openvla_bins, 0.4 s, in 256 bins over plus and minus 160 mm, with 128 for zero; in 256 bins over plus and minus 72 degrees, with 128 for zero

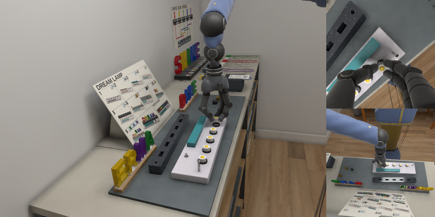R 212 31 1047, 9 92 39, 94 -21 27, 11, tips 0 -17 176, 15 16 177, -15 18 178. Base. Camera 1392, -9 -92 -39

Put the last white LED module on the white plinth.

128 130 129 128 128 127 1 128 127 128 128 129 128 128 129 128 128 128 128
